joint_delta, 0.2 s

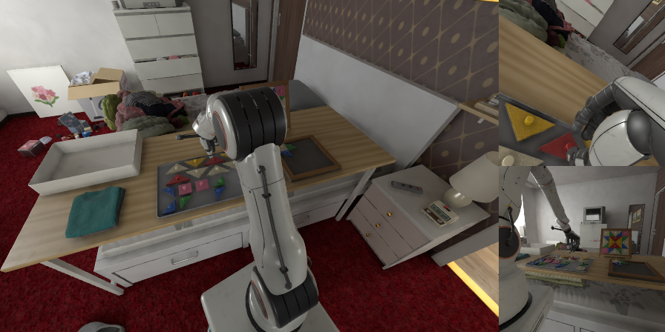R joints 5 23 104 -41 21 42, 729 -78 87, 4 -1 -100, 93 -37 4, 22, tips 21 45 177, 34 88 178, 9 88 178, -14 57 94, -31 55 85. Torso joints 460. Base. Camera 11 116 728, 60 -35 -72, -50 -86 0

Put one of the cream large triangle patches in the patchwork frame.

R455514480506508498499t500500500i500500500m500500500r500500500l501500499 B500500500
